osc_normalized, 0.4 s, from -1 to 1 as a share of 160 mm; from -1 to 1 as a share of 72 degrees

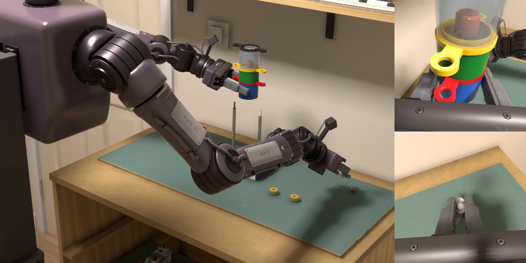R 717 -394 87, 78 -23 -58, -27 -96 1, 11. L 657 -101 269, 34 -89 -31, -93 -36 0, 54. Base. Camera -756 -1175 910, 68 61 -40, 67 -74 0

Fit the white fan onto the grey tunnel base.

[-0.320, 0.450, 0.148, 0.000, -0.001, 0.095, 1.00, -0.003, 0.000, 0.002, 0.000, 0.000, 0.000, 0.19, 0.000, 0.000, 0.000]
